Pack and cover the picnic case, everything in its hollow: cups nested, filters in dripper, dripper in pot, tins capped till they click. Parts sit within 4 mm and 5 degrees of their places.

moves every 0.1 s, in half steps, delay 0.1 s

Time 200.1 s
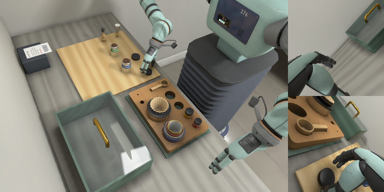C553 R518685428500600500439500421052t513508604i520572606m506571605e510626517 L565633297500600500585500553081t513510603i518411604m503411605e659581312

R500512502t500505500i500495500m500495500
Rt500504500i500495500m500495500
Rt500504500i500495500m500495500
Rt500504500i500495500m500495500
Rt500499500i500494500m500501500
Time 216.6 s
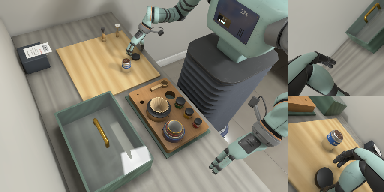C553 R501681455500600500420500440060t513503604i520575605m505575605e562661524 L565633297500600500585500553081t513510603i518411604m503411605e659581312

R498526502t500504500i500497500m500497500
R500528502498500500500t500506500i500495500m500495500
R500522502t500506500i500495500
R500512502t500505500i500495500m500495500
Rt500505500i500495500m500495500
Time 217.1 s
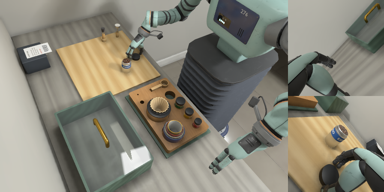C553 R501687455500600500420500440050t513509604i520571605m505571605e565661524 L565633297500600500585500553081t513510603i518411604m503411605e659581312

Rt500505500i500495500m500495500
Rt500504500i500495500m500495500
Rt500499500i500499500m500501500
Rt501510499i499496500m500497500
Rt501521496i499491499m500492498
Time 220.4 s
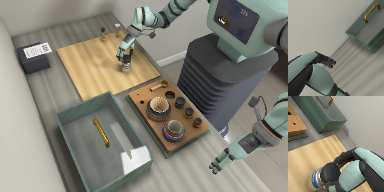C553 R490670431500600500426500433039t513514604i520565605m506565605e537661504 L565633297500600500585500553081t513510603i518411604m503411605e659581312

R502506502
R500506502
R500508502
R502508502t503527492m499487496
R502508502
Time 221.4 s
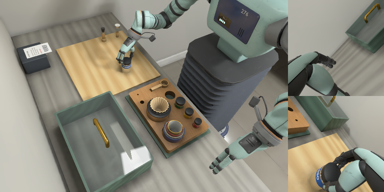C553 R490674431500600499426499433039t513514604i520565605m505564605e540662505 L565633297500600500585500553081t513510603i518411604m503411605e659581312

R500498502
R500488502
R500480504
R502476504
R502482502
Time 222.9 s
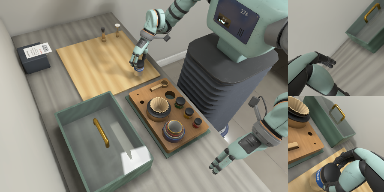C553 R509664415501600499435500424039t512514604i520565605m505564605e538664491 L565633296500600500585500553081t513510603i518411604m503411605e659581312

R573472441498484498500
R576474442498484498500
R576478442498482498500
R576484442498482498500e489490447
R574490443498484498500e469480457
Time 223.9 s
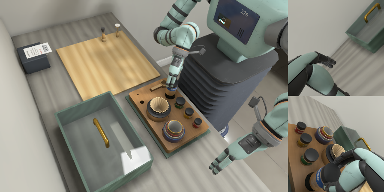C553 R542664389502600499453500412039t512514604i520565605m505565605e534661469 L565633296500600500585500553081t513510603i518411604m503411605e659581312

R500504502
hold
hold
R500502502
R500506502
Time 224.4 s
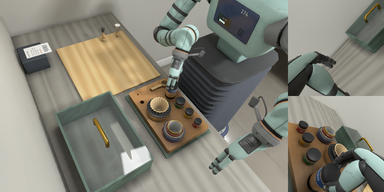C553 R542665388503600498453500412039t512514604i520565605m505565605e534661470 L565633296500600500585500553081t513510603i518411604m503411605e659581312

R500510502
R502512502
R500520504
R500528504
R500528502
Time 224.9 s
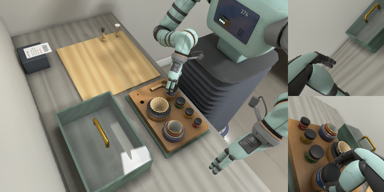C553 R542671389503600498453500412039t512514604i520565605m505565605e534662474 L565633296500600500585500553081t513510603i518411604m503411605e659581312

R500524502
R500514504
hold
hold
R500498502
Rt502521496i499489498m500490498
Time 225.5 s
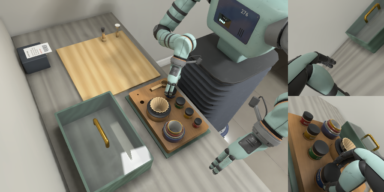C553 R542674389503600498453500412039t512513604i520565605m505564605e534662475 L565633296500600500585500553081t513510603i518411604m503411605e659581312

Rt501507499i500496499m500497499
Rt500499500i500501500m500501500
Rt500499500i500502500
Rt500499500i500502500m500502500
Rt500498500i500502500m500502500
Rt500494500i500505500m500506500
Rt500494500i500505500m500506500
Rt501496500i500503500m501504500
Rt501499500
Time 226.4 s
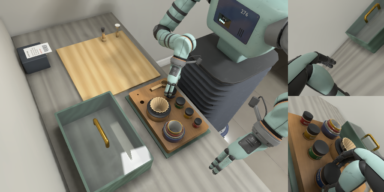C553 R542674389503600498453500412053t512506604i520572605m505572605e534662475 L565633296500600500585500553081t513510603i518411604m503411605e659581312

R500494502
R500482502
R499468504t500504500i500497500m500497500
R488466518t500506500i500495500m500495500
R476470531500502500500t500506500i500495500
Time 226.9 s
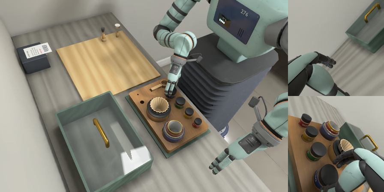C553 R541670389503600498453500412051t513507604i520571605m506571605e534662475 L565633296500600500585500553081t513510603i518411604m503411605e659581312

R458476551500506502500t500505500i500495500m500495500
R444478567500512502500t500504500i500496500m500495500
R437480574502514500500t500506500m500497500e478486565
R433484577502516500500t500501500e478482571
R433488579502516502500t500505500i499497500m500498500
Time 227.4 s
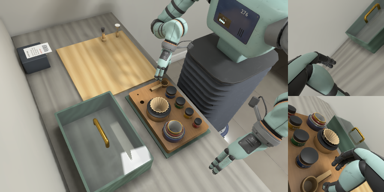C553 R527664405502600498445500416037t513515604i520564605m506564605e529659491 L565633297500600500585500553081t513510603i518411604m503411605e659581312

R433490579502516502500t500499500i500499500m500499500
R433490577500516502500
R433490579500516502500t500498500m500501500
R435490578502516500500e507474570
R435492576502516500500e510476563
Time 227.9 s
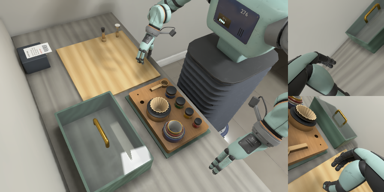C553 R508662427501600498433500426036t513515604i520563605m505563605e528652512 L565633297500600500585500553081t513510603i518411604m503411605e659581312

R435492576502516502500e513476559
R433492577502516502500e515476555
R435492576500516502500e516476548
R435492578500516502500e517480542
R435492578502516502500e514482535
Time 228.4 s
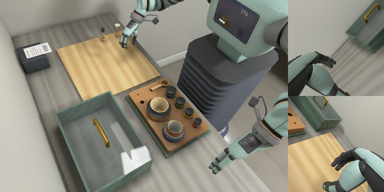C553 R489660448501600498423500436037t513515604i520563605m506564605e533645527 L565633297500600500585500553081t513510603i518411604m503411605e659581312

R435492576502516502500e511484527
R433494577502516502500e509486521
R435496576502516502500e506488517
R435498576500516502500e503490512
R435500574500514502500e501492506
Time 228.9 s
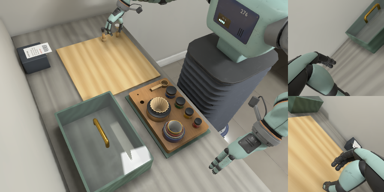C553 R470659469501600499414500449037t513515604i520563605m506564605e535641534 L565633297500600500585500553081t513510603i518411604m503411605e659581312

R438504572502510502500e498494502
R445510565502508502500e496498499
R461516547
R477516527
R491510511
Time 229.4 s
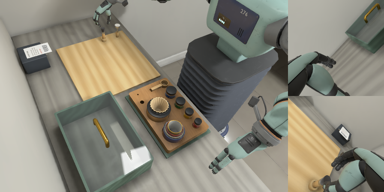C553 R455662486500600499411500455037t513515604i520563605m506564605e535640534 L565633297500600500585500553081t513510603i518411604m503411605e659581312

hold
hold
hold
hold
hold
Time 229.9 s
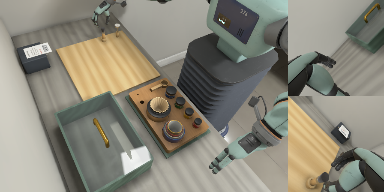C553 R455663487500600500411500455037t513515604i520563605m506564605e535641534 L565633297500600500585500553081t513510603i518411604m503411605e659581312

hold
R502496500
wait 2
R502514500
R502532500
R502544500
R502546502t500503500i500497500m500498500
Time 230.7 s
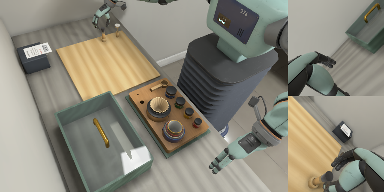C553 R455670486500600500411500455037t513515604i520563605m506564605e537644532 L565633297500600500585500553081t513510603i518411604m503411605e659581312

R502538502t500505500i500495500m500495500
R502526502
R502512502t500504500i500495500m500495500
R502500500t500504500i500495500m500495500
Rt500504500i500495500
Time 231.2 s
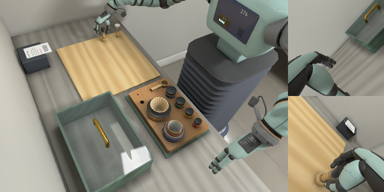C553 R455676486500600500411500455024t513520604i520556605m505557605e539646531 L565633297500600500585500553081t513510603i518411604m503411605e659581312

Rt500504500i500495500m500495500
Rt500504500i500495500m500495500
Rt500504500i500495500m500495500
Rt500504500i500495500m500495500
Rt500504500i500495500m500495500
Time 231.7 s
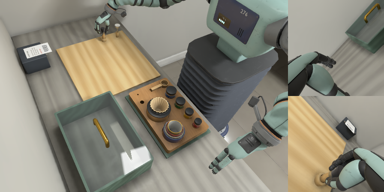C553 R455676486500600500411500455013t513525605i520550606m505551605e539646531 L565633297500600500585500553081t513510603i518411604m503411605e659581312

Rt500501500i499499500m500499500
Rt500507498i499497499m500498499
Rt501513495i498495497m499496497
Rt501516495i499493497m499494497
hold
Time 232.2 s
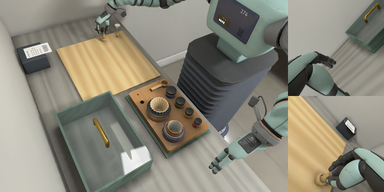C553 R455676486500600500411500455010t513527604i520548605m505550605e539646531 L565633297500600500585500553081t513510603i518411604m503411605e659581312

Ri499492498m500492497
R502494502
R502480502e494498499
R502466500e490492501
R505466491e488488503
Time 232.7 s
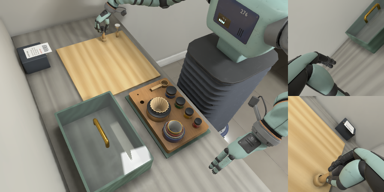C553 R455673486500600500411500455009t513528604i521547606m505550605e538646531 L565633297500600500585500553081t513510603i518411604m503411605e659581312

R512468480e490490501
R525472455500496498500e489498493
R538474429500490500500
R544478414500488500500
R549484407500486500500
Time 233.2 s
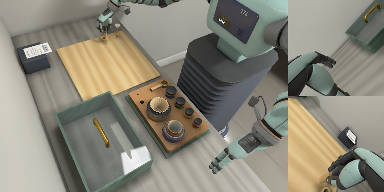C553 R462666471500600500413500450009t513528604i521547606m505550605e535645529 L565633297500600500585500553081t513510603i518411604m503411605e659581312

R549488405500484500500e478514464
R549488405498484500500e477518457
R549490405498486500500e474516453
R549492405500486500500e471514447
R549492405500484500500e473514441
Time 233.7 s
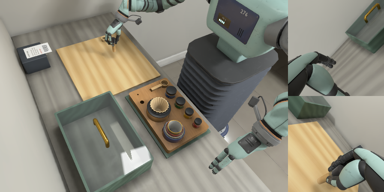C553 R476664444499600501421500438009t513528604i521547606m505550605e528649518 L565633297500600500585500553081t513510603i518411604m503411605e659581312

R551492405500484498500e476514434
R551494405498484500500
R549494405498484500500
R549494405500486500500
R549494405500486500500
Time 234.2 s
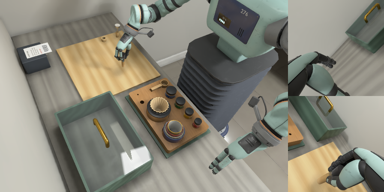C553 R490663417499600501431500428009t513528604i521547606m505550605e522652498 L565633297500600500585500553081t513510603i518411604m503411605e659581312

R549494407498484500500
R549494407498484500500
R549498407500486500500
R549500407500486500500
R545504410498488500500
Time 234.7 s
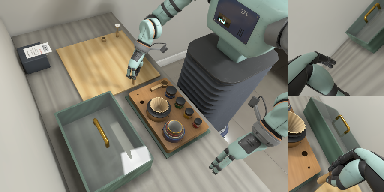C553 R503663390498600502442501419009t513528604i521547606m505550605e521652475 L565633296500600500585500553081t513510603i518411604m503411605e659581312

R542510418498492500500
R531516442498496500500
R518518468
R509512489
L500496504
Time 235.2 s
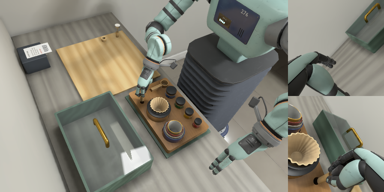C553 R510667376498600502445500416009t513528604i521547606m505550605e523652463 L565633296500600500585500553081t513510603i518411604m503411605e659581312

hold
R500496502
hold
hold
R499496504
hold
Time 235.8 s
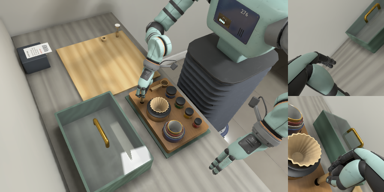C553 R510667376498600501445500416009t513528604i521547606m505550605e523652464 L565634296500600500585500553081t513510603i518411604m503411605e659581312

hold
hold
R501502506496500497500t502514496i497493497m500492496
R501506508493500495500
R501508506
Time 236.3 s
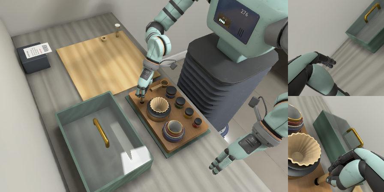C553 R510668376500600499445499416009t513527604i520547605m505550605e524653465 L565634296500600500585500553081t513510603i518411604m503411605e659581312

R500512504
R500520502
R500528502
R500528502
R502524504
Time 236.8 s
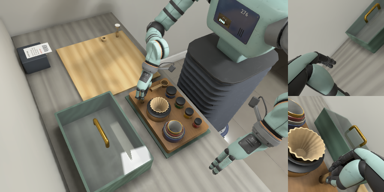C553 R510674376500600498445499416009t513527605i519547605m506549605e525654467 L565634296500600500585500553081t513510603i518411604m503411605e659581312

R502512504
R500502502
hold
hold
Rt501511496i499495498m499495497
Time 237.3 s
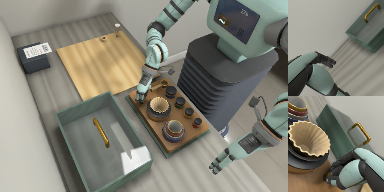C553 R510677376500600498445499416009t513527605i519547605m506549605e525655468 L565634296500600500585500553081t513510603i518411604m503411605e659581312

Rt500504499i500498499m500498499
Rt500499500i500501500m500501500
Rt500499500i500501500m501501500
Rt500498500i500502500m500502500
Rt500498500i500503500m500502500
Rt500495500i500508500m500506500
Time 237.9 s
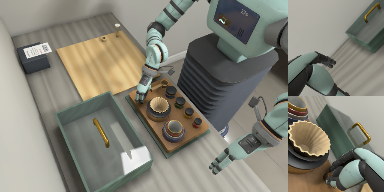C553 R510677376500600498445499416014t513524605i520549605m506552605e525655468 L565634296500600500585500553081t513510603i518411604m503411605e659581312

Rt500492500i500512500m500510500
Rt500494500
hold
hold
hold
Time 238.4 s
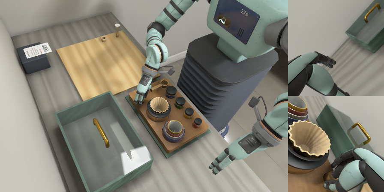C553 R510677376500600498445499416032t513517605i520561605m506562605e526655468 L565634296500600500585500553081t513510603i518411604m503411605e659581312

R500494504
R500474504
R500454502
R500450502
R499454508t500498500i500503500m500502500
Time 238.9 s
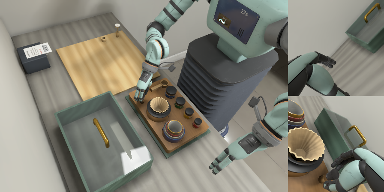C553 R510670376500600498445499416033t513517605i520561605m506562605e524653466 L565633296500600500585500553081t513510603i518411604m503411605e659581312

R493462529t500494500i500506500m500506500
R486470554500502500500
R477478579500508500500
R471482596502514500500
R470486602502518500500
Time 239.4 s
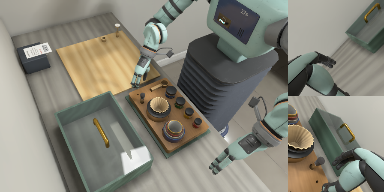C553 R505662393500600498440498420044t512511605i520567605m506568605e522654478 L565633297500600500585500553081t513510603i518411604m503411605e659581312

R470490602502518500500
R470492602502516500500
R470494602502516500500
R470496604502516498500e516496583
R470496604502516498500e522494582
